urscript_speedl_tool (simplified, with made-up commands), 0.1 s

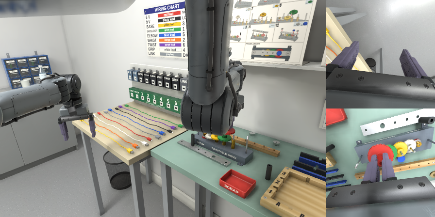R 229 347 715, -1 100 0, -63 0 77, 12. L -351 365 725, 0 100 0, -98 0 -18, 94. Base. Camera 1261, -2 35 94, 100 5 0

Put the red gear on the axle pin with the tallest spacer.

right: speedl(in_tool([-0.052, -0.049, 0.007, -0.01, -0.03, -0.18]), a=5)
right: rq_move(255)
left: speedl(in_tool([0.000, 0.000, 0.000, 0.00, 0.00, 0.00]), a=5)
left: rq_move(0)
set_base([0.000, 0.000, 0.00])
